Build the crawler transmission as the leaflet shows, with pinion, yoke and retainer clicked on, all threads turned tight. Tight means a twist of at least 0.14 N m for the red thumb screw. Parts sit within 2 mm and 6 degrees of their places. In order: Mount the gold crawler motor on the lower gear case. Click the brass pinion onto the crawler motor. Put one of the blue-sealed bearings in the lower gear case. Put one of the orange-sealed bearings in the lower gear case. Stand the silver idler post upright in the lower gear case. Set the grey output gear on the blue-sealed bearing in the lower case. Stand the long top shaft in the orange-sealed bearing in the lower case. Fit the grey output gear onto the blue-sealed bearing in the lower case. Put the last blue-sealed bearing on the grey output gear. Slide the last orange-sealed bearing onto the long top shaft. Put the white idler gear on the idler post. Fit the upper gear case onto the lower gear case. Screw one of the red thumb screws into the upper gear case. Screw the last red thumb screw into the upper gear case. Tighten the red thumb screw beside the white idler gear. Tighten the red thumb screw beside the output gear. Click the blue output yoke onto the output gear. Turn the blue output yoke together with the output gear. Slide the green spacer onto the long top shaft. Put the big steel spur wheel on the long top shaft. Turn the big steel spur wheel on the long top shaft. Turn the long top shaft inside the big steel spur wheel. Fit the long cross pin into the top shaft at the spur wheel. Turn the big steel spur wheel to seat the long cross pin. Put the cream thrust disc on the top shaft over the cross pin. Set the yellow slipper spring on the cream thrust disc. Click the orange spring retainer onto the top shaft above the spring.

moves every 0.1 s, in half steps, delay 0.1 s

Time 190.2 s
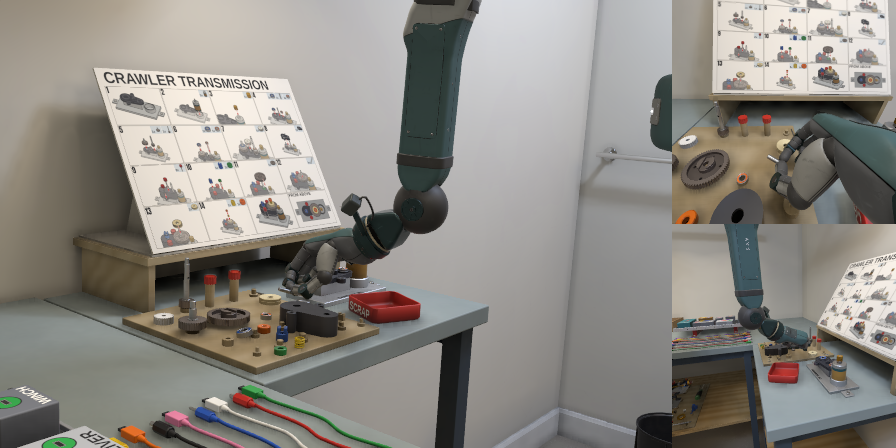C509 R488569533443578474455497589000t518537607i519553608m507545566e543444517

hold
R501500502505496497500
R503498505510492493500
R504496507513488491500
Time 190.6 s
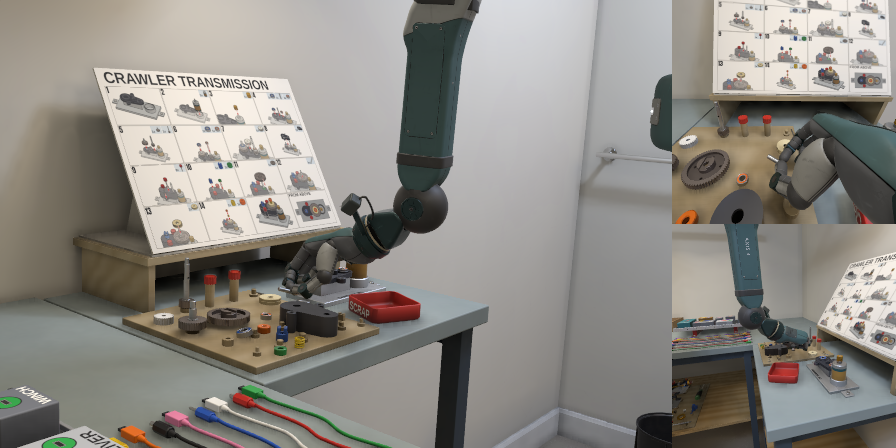C509 R488569533444579475454495588000t518537607i519553608m507544566e543443517

R505496509515488490500
R505496509517486489500
R504496507517486489500
R504496507517486489500
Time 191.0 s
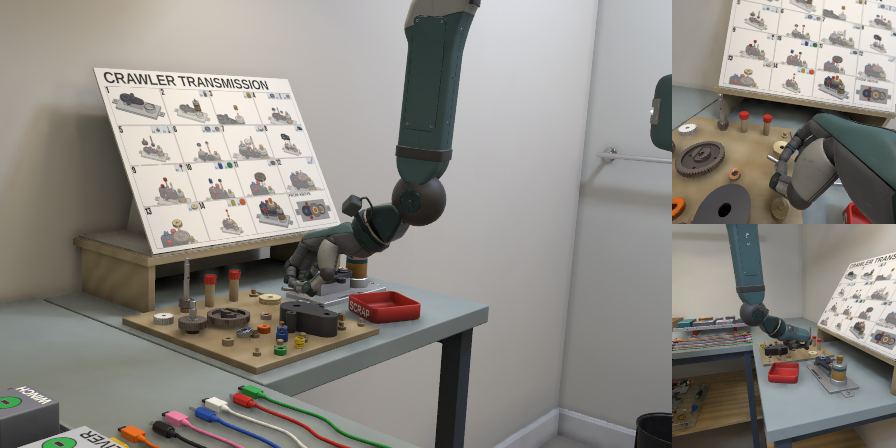C509 R489569535453586479445490583000t518537607i519553608m507544566e544441518

R505496509516486487500
R505498509516486487500
R505498509515486490500
R504498507515486490500
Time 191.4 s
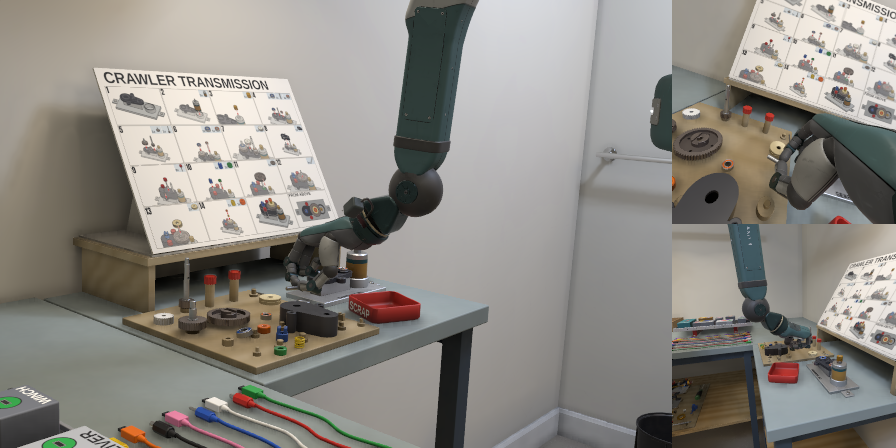C509 R490568537462591485436486576000t518537607i519553608m507544566e545439519

R504498507516484487500
R505498509516484487500
R505500509514486488500
R505500509515486490500
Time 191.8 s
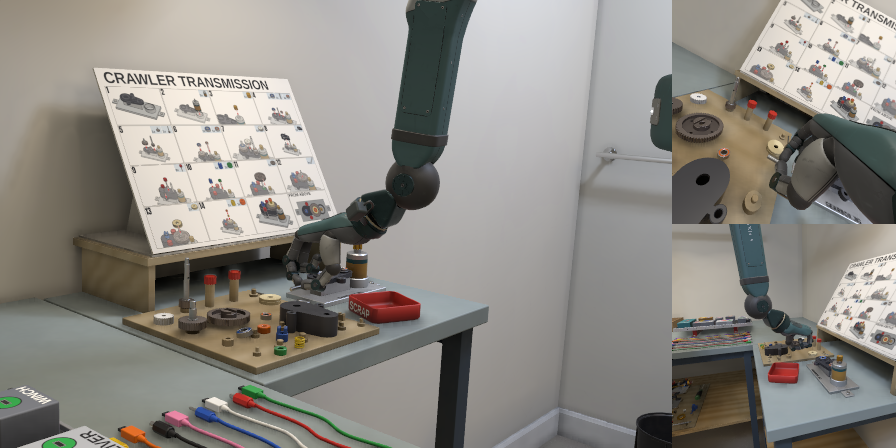C509 R492568539472596491427484566000t518537607i519553608m507544566e546437519

R504498507515484490500
R504498507514484488500
R504498507514484488500
R505500509514484488500
